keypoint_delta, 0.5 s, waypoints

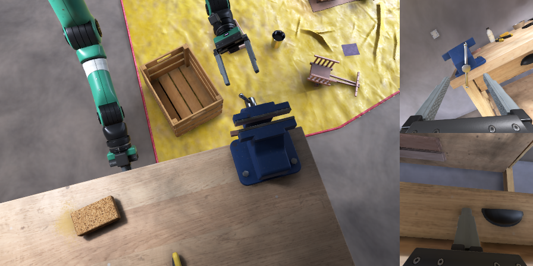R -219 963 135, 22 51 -83, 97 0 25, 0. L 100 806 444, 25 0 -97, -88 40 -23, 78. Base. Camera 1010, -2 95 32, 100 2 0

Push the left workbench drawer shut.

R487490554459499487540499509 L501499498499501500499501500 B500500500
